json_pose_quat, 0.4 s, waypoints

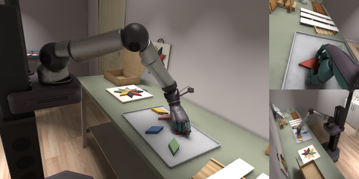R 565 -336 11, 24 -13 -96, -45 -90 1, 26, tips 16 18 107, 16 75 108, 6 43 74, -10 41 66, -22 39 60. Base. Camera -48 -748 465, 54 76 -35, 83 -55 8
{"arm": {"position": [0.565, -0.336, 0.011], "rotation": [0.034, 0.964, -0.226, 0.135], "gripper": 0.026, "thumb": [0.016, 0.018, 0.107], "index": [0.016, 0.075, 0.108], "middle": [0.006, 0.043, 0.074], "ring": [-0.010, 0.041, 0.066], "little": [-0.022, 0.039, 0.060]}, "base": [0.000, 0.000, 0.000]}

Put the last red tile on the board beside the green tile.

{"arm": {"position": [0.564, -0.336, 0.011], "gripper": 0.008, "thumb": [0.016, 0.025, 0.105], "index": [0.017, 0.067, 0.106], "middle": [0.006, 0.043, 0.072], "ring": [-0.010, 0.041, 0.064], "little": [-0.021, 0.039, 0.058]}}
